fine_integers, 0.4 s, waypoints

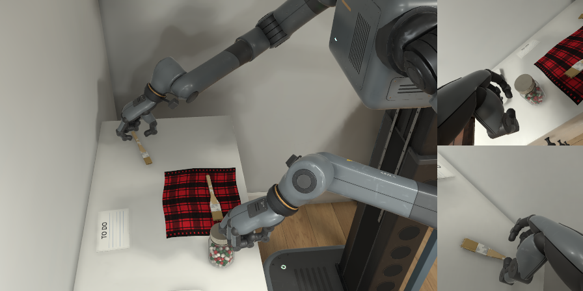R 626 -197 40, 1 -1 -100, 99 13 1, 20, tips 17 21 108, 26 72 109, 6 44 75, -13 40 67. L 381 270 112, 0 0 -100, -100 0 0, 10, tips 18 -28 107, 26 -65 109, 6 -44 75, -13 -40 67. Camera 507 854 857, -9 -77 -63, -99 10 1
62626,-19657,3979,20665,23513,-2,2019,1742,2108,10767,2622,7153,10889,560,4402,7484,-1312,4043,6667,38116,26966,11208,22213,-22213,-4,1045,1757,-2755,10717,2563,-6526,10885,560,-4374,7476,-1310,-4033,6724

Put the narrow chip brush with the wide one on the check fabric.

62437,-19696,-298,20369,23750,25,2043,1749,2141,10763,2595,7161,10884,560,4403,7495,-1316,4042,6677,38080,26967,11218,22216,-22217,-5,1053,1745,-2748,10716,2555,-6534,10854,560,-4372,7464,-1309,-4110,6688
